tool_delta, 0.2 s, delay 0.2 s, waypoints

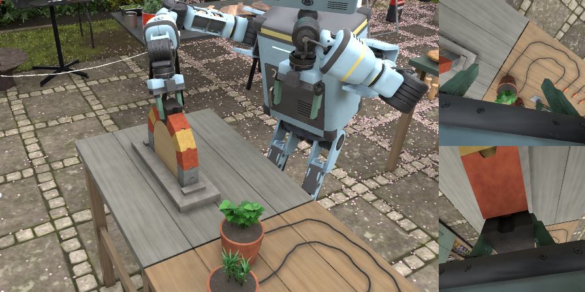R -137 689 1239, 17 94 -30, 86 0 51, 55. L 230 552 1054, 0 100 0, 75 0 -66, 110. Base. Camera 1771, 2 55 84, 100 -3 0

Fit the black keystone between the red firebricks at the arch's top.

R501500503500500500490 L500500500500500500500 B500500500
